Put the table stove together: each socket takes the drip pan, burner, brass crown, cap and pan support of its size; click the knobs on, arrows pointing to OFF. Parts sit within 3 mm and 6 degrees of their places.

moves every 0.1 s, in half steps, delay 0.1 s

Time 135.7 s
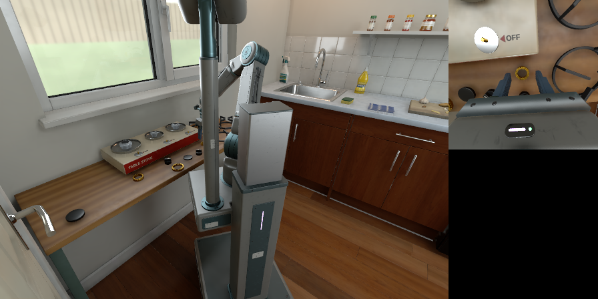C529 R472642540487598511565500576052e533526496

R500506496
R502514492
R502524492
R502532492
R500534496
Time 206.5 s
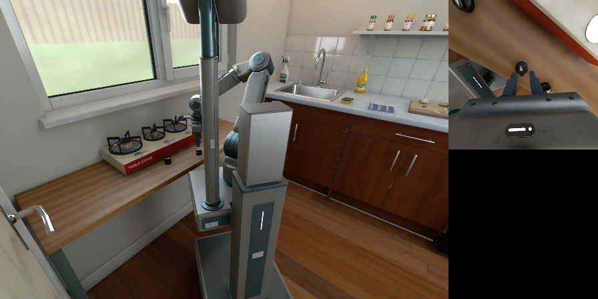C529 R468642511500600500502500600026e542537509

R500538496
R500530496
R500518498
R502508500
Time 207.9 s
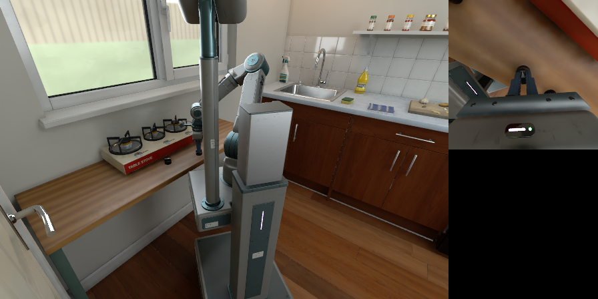C529 R468649511500600500503500600011e539538511

R489448520500538500500e507480472
R485450529500556500500e493474468
R481456533498566500500
R481462535498570500500
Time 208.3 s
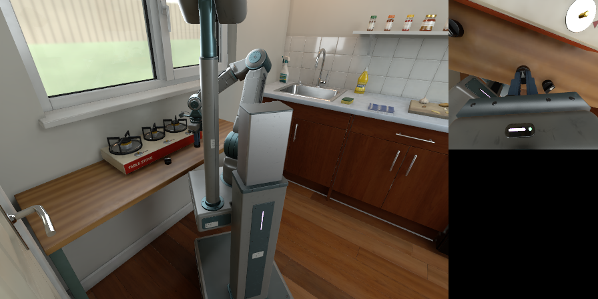C529 R464638516500600500541500591011e538533504

R481466535500570500500
R479468535500570500500e469478477
R479470535500570500500e471484483
R481472537500570500500e469486485
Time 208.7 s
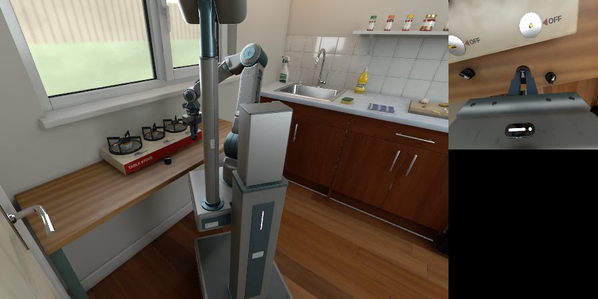C529 R460631524500600500582500558011e531528499

R481472535500570500500
R479474535500570502500
R479478535500570502500
R481482535500570500500e470498501
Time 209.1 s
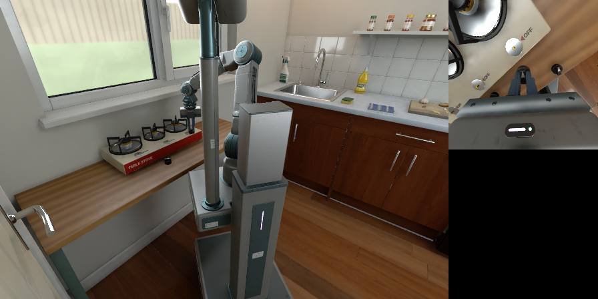C529 R455625532500600501600500508011e524525496

R481486535500570500500e474504509
R481490537500570500500
R481492533500566500500
R483492529500560500500
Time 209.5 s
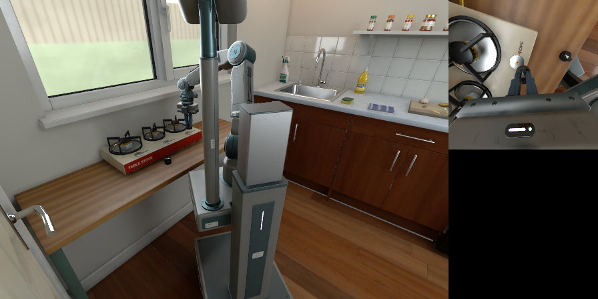C529 R451623539500600501590500457011e518526498

R489494522500544500500
R493496514500528502500
R496500506500514502500
R498500502500504500500
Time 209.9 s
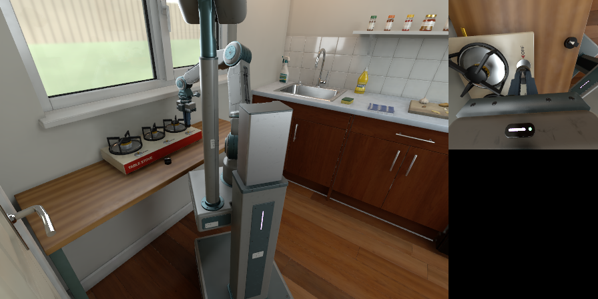C529 R449622543500600501577501437011e515526498

hold
hold
R502516498
R502532496
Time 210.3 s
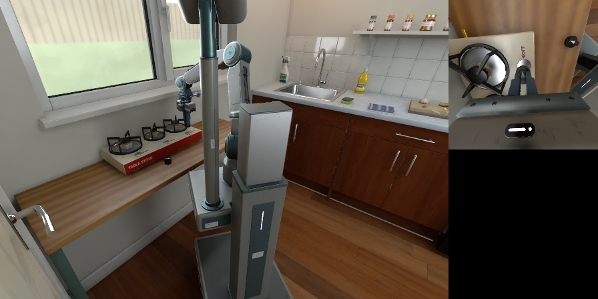C529 R449623543500600501577500437011e514526499

R502532498500498498500
R502522498e499508514
R500516498
R500512500
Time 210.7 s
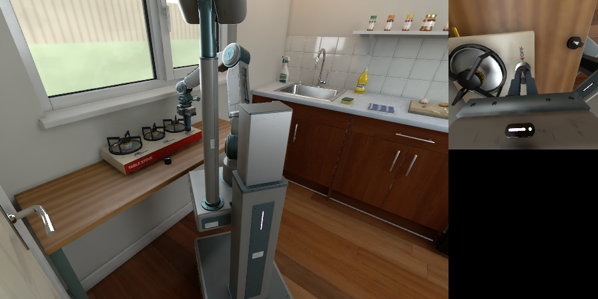C529 R449629542501600501578500437011e514528502

R500510500
R500512500
R500514500
R500512500
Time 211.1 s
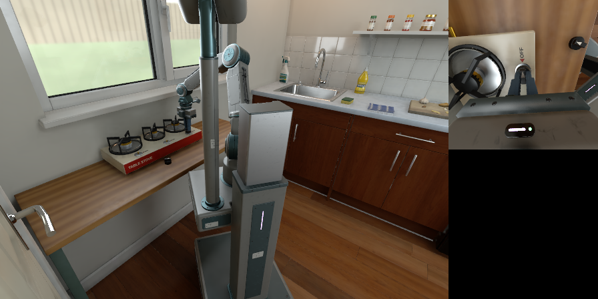C529 R449631542501600501578500437011e513529503

R500506500
R500506500
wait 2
R500514500
R500522500
R500528500
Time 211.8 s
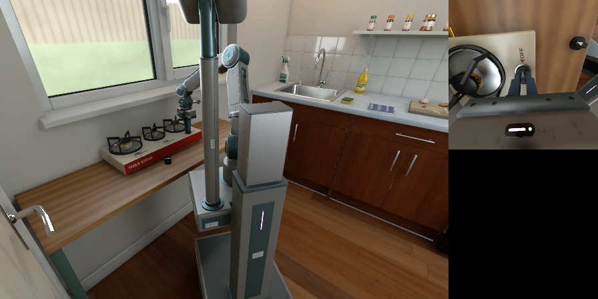C529 R449632542501600501578500437011e513529503

R500536500
hold
hold
R500526500
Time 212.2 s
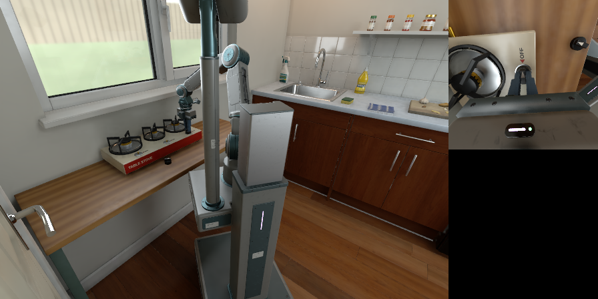C529 R449632542501600502578500437011e513529503

R500518500
R500508500
R500498500
R500496500
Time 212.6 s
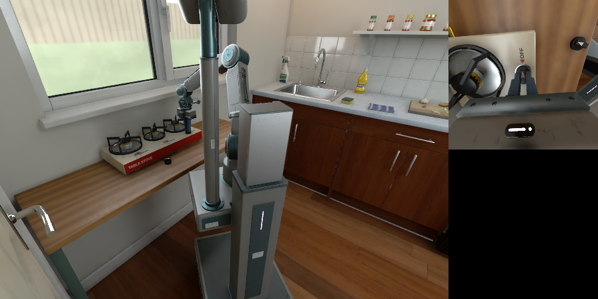C529 R449632542501600501578500437011e513529502

hold
hold
R500496498500500502513
hold
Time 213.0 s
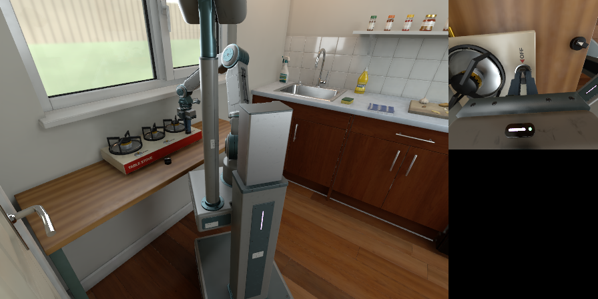C529 R449632542501600502578501437024e513529502

hold
hold
R502492500
R504476500500498500500e510496494
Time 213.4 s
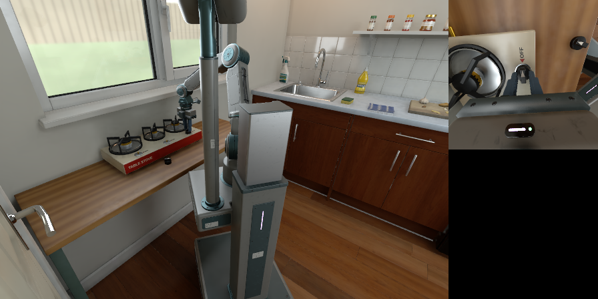C529 R449631542500600501578501437024e513528502

R512464496500488500500
R528460489500476500500
R547470482500462500503
R561490476500448500500
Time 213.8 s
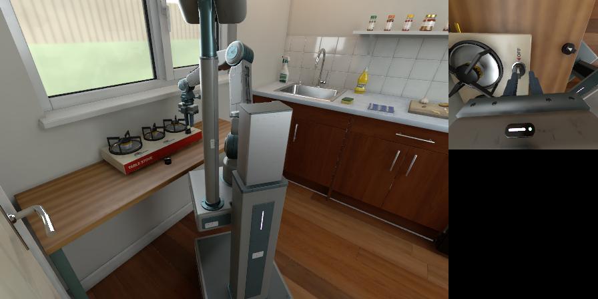C529 R455623540500600501588501452027e519524495

R571512475500438500500
R573528473500436500500e549492476
R573538473500438498500e551500486
R573548473500438498500
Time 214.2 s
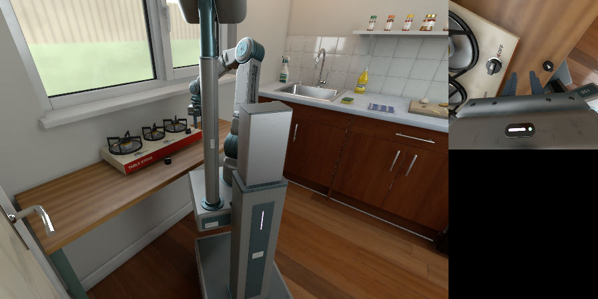C529 R471628534500600501600500496027e530522489

R567550473500440500500
R563546476500444500500
R551536482500456498500
R533524487500472498500
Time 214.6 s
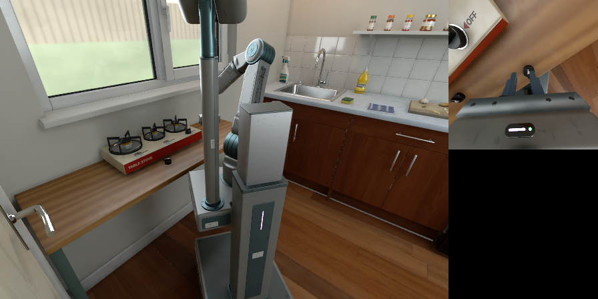C529 R484638529500600501593500536027e539524488

R516514493498484500500
hold
hold
hold
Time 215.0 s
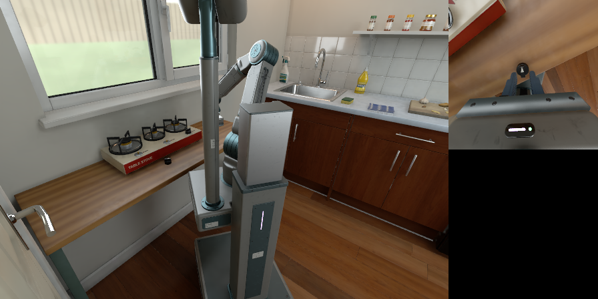C529 R486640528500600500590501543027e541525489

hold
R502506496500498500500
R502512490502496500500
R500522490502494500500
